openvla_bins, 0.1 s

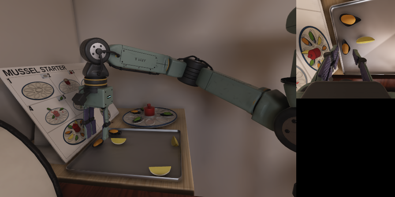R -159 106 512, -5 96 27, 95 13 -29, 41. Base. Camera 270, -5 -97 -24

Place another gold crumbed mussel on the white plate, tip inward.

128 132 129 128 128 128 88 128 128 128
